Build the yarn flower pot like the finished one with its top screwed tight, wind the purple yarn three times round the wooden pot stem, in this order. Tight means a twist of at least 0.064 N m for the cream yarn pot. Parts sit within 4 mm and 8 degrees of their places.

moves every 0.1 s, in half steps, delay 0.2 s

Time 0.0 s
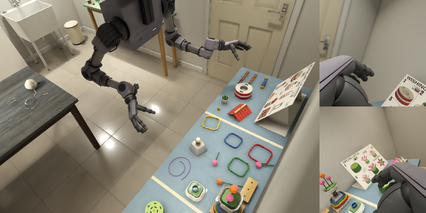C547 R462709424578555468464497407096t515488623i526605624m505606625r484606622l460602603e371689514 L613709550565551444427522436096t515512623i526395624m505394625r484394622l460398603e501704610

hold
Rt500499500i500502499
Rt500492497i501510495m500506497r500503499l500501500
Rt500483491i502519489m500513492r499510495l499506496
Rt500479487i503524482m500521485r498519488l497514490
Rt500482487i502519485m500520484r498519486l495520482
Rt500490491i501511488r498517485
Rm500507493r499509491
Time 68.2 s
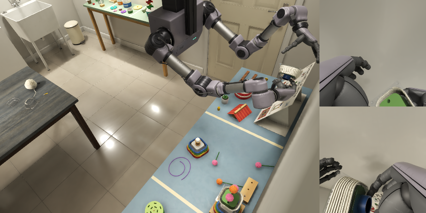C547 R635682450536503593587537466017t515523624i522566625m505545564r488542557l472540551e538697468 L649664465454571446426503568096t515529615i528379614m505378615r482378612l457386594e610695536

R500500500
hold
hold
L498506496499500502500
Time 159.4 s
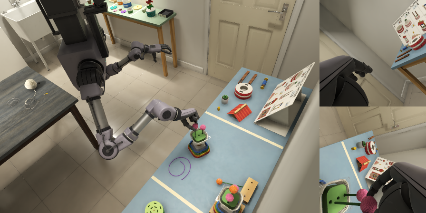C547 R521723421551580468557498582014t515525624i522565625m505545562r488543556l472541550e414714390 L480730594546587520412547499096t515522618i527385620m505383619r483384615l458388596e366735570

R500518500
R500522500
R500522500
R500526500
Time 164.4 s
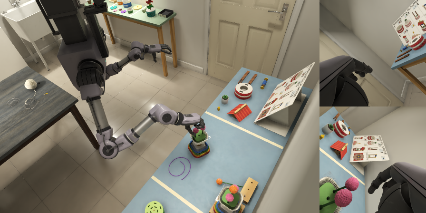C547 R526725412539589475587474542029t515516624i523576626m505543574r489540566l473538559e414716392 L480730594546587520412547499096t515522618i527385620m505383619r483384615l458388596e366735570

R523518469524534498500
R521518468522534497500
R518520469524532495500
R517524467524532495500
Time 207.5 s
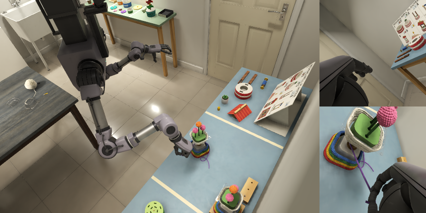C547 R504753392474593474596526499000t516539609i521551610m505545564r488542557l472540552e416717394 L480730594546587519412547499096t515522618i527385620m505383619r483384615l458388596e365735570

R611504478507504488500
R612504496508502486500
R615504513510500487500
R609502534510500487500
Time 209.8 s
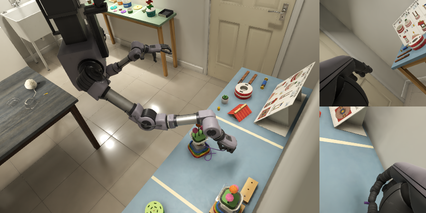C547 R562754407493600493600507501000t516539609i521551610m505545564r488542557l472540552e463706428 L480730594546586520412547499096t515522618i527385620m505383619r483384615l458388596e366735570

R511504613508496499500
R496504614509494502500
R476506609509494502500
R460504605508496503500
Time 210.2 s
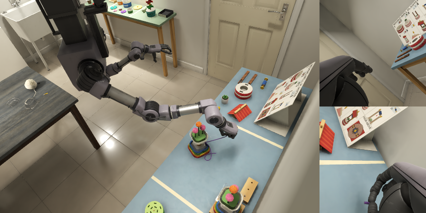C547 R566755430494600499600506505000t516539609i521551610m505545564r488542557l472540552e464708440 L480730594546587520412547499096t515522618i527385620m505383619r483384615l458388596e366735570

R443504600508496506500
R432504592507496508500
R420504578507496508500
R408504567506496509500
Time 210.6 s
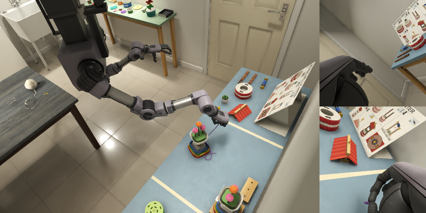C547 R555756451492600504599508508000t516539609i521551610m505545564r488542557l472540552e455717450 L480730594546587520412547499096t515522618i527385620m505383619r483384615l458388596e366735570

R399504550504496511500
R391504536504496511500
R388504517504498511500
R387506501502498511500
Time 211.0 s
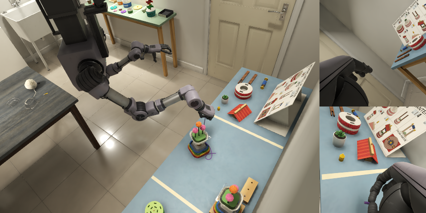C547 R535756463486599507599513511000t516539609i521551610m505545564r488542557l472540552e440727456 L480730594546587520412547499096t515522618i527385620m505383619r483384615l458388596e366735570

R386506483499498512500
R389504468497498510500
R394504452494500511500
R402504437493500510500
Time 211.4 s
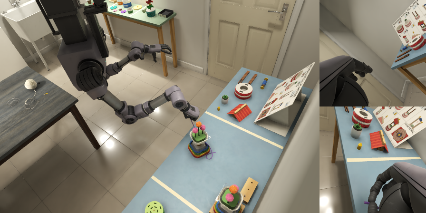C547 R512757461480598507597519511000t516539609i521551610m505545564r488542557l472540552e423734456 L480730594546587519412547499096t515522618i527385620m505383619r483384615l458388596e366735571

R414504424490500510500
R428502412487500510500
R443504403486500509500
R454504397482500507500
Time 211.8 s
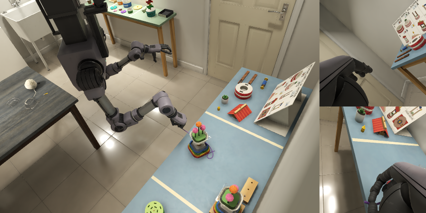C547 R493758446474597501596526509000t516539609i521551610m505545564r488542557l472540552e409737442 L480730594546587519412547499096t515522618i527385620m505383619r483384615l458388596e366735571

R470502389480502507500
R487502386480502507500
R508500389482502504500
R522500392483502503500
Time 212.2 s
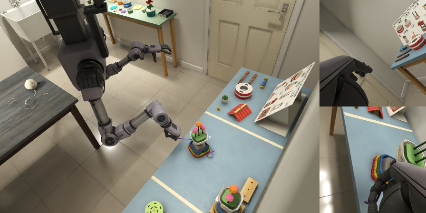C547 R486759424469594488595532504000t516539609i521551610m505545564r488542557l472540552e403731415 L480730594546587519412547499096t515522618i527385620m505383619r483384615l458388596e365735571

R538502394486502502500
R555502399490500500500
R568500411494500495500
R578498421496502492500
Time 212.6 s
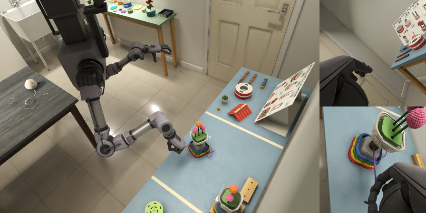C547 R493759401467592480594534500000t516539609i521551610m505545564r488542557l472540552e408720396 L480730594546587519412547499096t515522618i527385620m505383619r483384615l458388596e365735571

R590500432499502492500
R600500442503500490500
R607500462505498486500
R611500478505498486500
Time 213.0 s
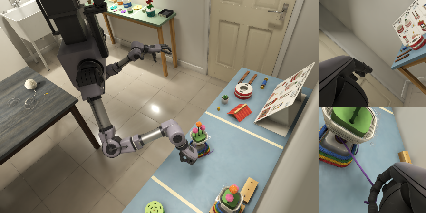C547 R511759386471594480596529499000t516539609i521551610m505545564r488542557l472540552e421717395 L480730594546587520412547499096t515522618i527385620m505383619r483384615l458388596e365735570

R614502497508498486500
R615500513510498487500
R612500530510496487500
R608500545510496487500
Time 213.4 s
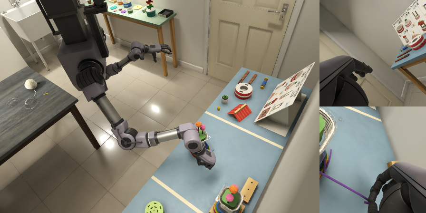C547 R534759383479597485598521501000t516539609i521551610m505545564r488542557l472540552e441714406 L480730594546586520412547499096t515522618i527385620m505383619r483384615l458388596e366735570

R601502565508496489500
R592500578508496489500
R578500590507494490500
R567500602508494493500
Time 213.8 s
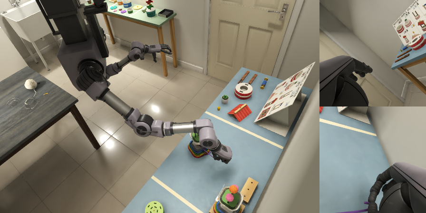C547 R554759394487599492599514504000t516539609i521551610m505545564r488542557l472540552e460706419 L480730594546586520412547499096t515522618i527385620m505383619r483384615l458388596e366735570

R550500607506494495500
R535500611508494496500
R517502615507494498500
R502502616504494501500
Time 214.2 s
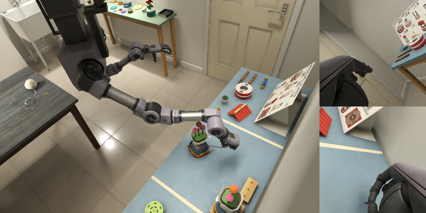C547 R566759415491600497599509509000t516539609i521551610m505545564r488542557l472540552e468701433 L480730594546587520412547499096t515522618i527385620m505383619r483384615l458388596e366735570

R486504614505494504500
R474504603505494504500
R478502563
R489500524
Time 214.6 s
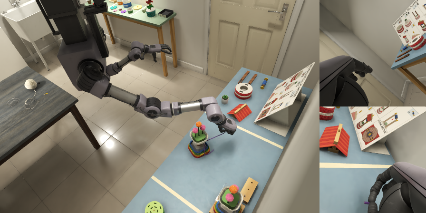C547 R564759438490599500599510514000t516539609i521551610m505545564r488542557l472540552e465707443 L480730594546587520412547499096t515522618i527385620m505383619r483384615l458388596e366735570

R500498500502500501500
hold
hold
hold
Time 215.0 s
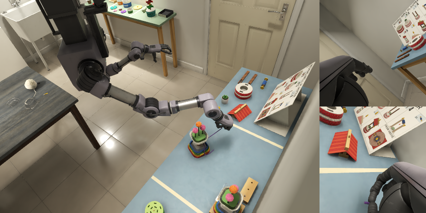C547 R563759441489599500598511514000t516539609i521551610m505545564r488542557l472540552e464708445 L480730594546587519412547499096t515522618i527385620m505383619r483384615l458388596e366735570

R500500500
hold
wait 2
R473502537503498502500
R445502571505496506500
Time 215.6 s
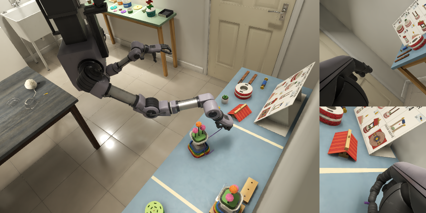C547 R563759441489599500598511514000t516539609i521551610m505545564r488542557l472540552e464708445 L480730594546587520412547499096t515522618i527385620m505383619r483384615l458388596e366735570

R421506586504496508500
R410502578504496508500
R400502561504496508500
R395502544503496510500
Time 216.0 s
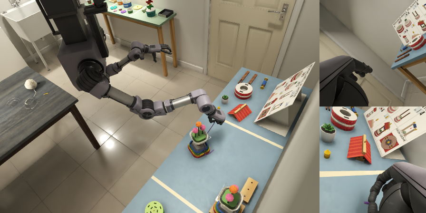C547 R549759457485599503598514517000t516539609i521551610m505545564r488542557l472540552e453719452 L480730594546587520412547499096t515522618i527385620m505383619r483384615l458388596e366735570

R390502528502496511500
R388500514502496511500
R388502494502498511500
R387502478500498513500
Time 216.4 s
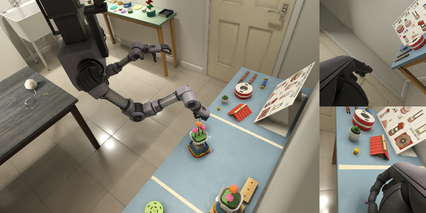C547 R527759463480598504596519520000t516539609i521551610m505545564r488542557l472540552e436729456 L480730594546587520412547499096t515522618i527385620m505383619r483384615l458388596e366735571

R391502459498498513500
R400502446494498511500
R410502431492498511500
R421502419490498510500
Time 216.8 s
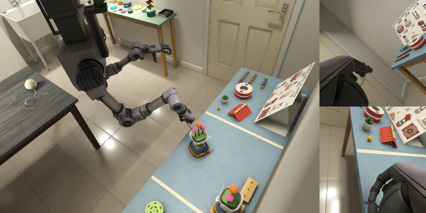C547 R505760457473596503594526520000t516539609i521551610m505545564r488542557l472540552e420735451 L480730594546587519412547499096t515522618i527385620m505383619r483384615l458388596e366735571

R436500408487498510500
R450500399487500510500
R468502392486500509500
R486502385484500508500
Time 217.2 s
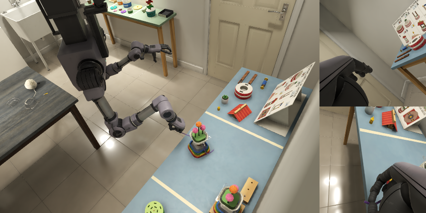C547 R490760439467594495592534519000t516539609i521551610m505545564r488542557l472540552e409735431 L480730594546587519412547499096t515522618i527385620m505383619r483384615l458388596e365735571

R506500388485500507500
R524500391486500505500
R540502395489500504500
R554500400492500501500
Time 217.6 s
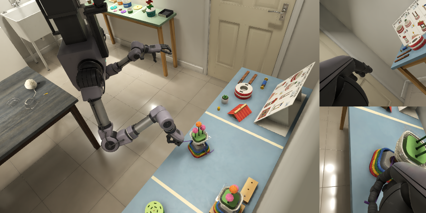C547 R490760415462591485590540515000t516539609i521551610m505545564r488542557l472540552e409726405 L480730594546587519412547499096t515522618i527385620m505383619r483384615l458388596e365735571

R570500412
R581500423
R596500437501500496500
R604500453502500494500
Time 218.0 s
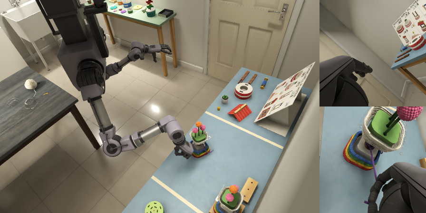C547 R503760396461590482590542513000t516539609i521551610m505545564r488542557l472540552e420718397 L480730594546587519412547499096t515522618i527385620m505383619r483384615l458388596e365735570

R609500474505500494500
R613500492506498492500
R615500513504496491500
R612502533504494491500
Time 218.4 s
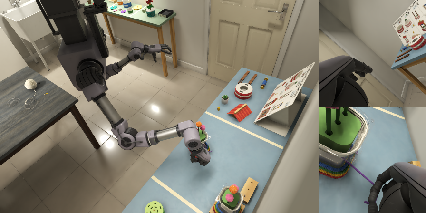C547 R524760389464592486591538515000t516539609i521551610m505545564r488542557l472540552e442714406 L480730594546586520412547499096t515522618i527385620m505383619r483384615l458388596e366735570

R604502554502490491500
R595500573500488490500
R579500591496486489500
R561500602493482490500
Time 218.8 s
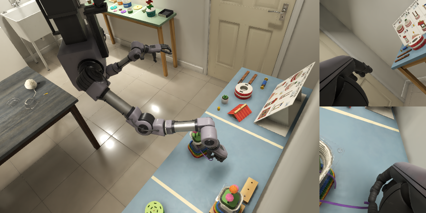C547 R546760397470594487592533520000t516539609i521551610m505545564r488542557l472540552e462704421 L480730594546586520412547499096t515522618i527385620m505383619r483384615l458388596e366735570

R540502611490478487500
R522502615487476488500
R498504618487474488500
R478502618487470488500
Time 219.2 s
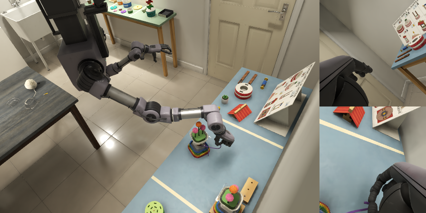C547 R556760418480595476591527531000t516539609i521551610m505545564r488542557l472540552e466705436 L480730594546587520412547499096t515522618i527385620m505383619r483384615l458388596e366735570

R452504609485468487500
R433504594485468487500
R413504577486466485500
R403504557486466485500
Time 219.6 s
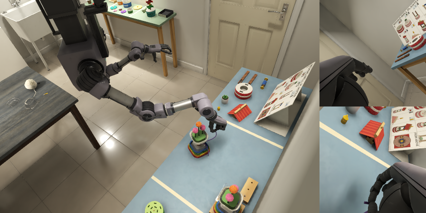C547 R549761440496593464585523548000t516539609i521551610m505545564r488542557l472540552e452719449 L480730594546587520412547499096t515522618i527385620m505383619r483384615l458388596e366735570

R392506535485466484500
R392508515485468484500
R396508496485470484500
R404508479483472485500
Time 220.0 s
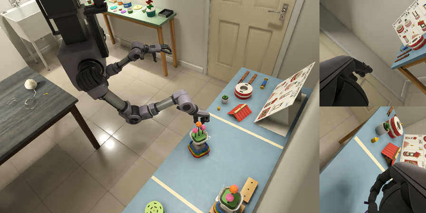C547 R529761449516588455574519565000t516539609i521551610m505545564r488542557l472540552e428732455 L480730594546587520412547499096t515522618i527385620m505383619r483384615l458388596e366735571

R417506464481476486500
R430508453481480486500
R443508446481482486500
R454508444481484489500
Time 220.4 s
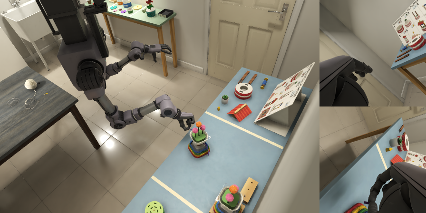C547 R512762442534579449564520574000t516539609i521551610m505545564r488542557l472540552e405737451 L480730594546587519412547499096t515522618i527385620m505383619r483384615l458388596e366735571

R469506455484488491500
R483504470489494494500
R492502487
hold
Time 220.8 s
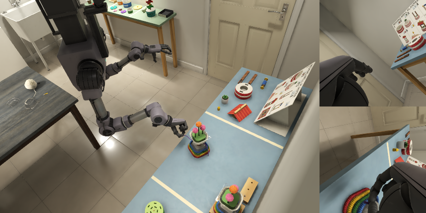C547 R505763433544570444559525577000t516539609i521551610m505545564r488542557l472540552e393737441 L480730594546587519412547499096t515522618i527385620m505383619r483384615l458388596e366735571

R500500500500500500500
hold
hold
hold
hold
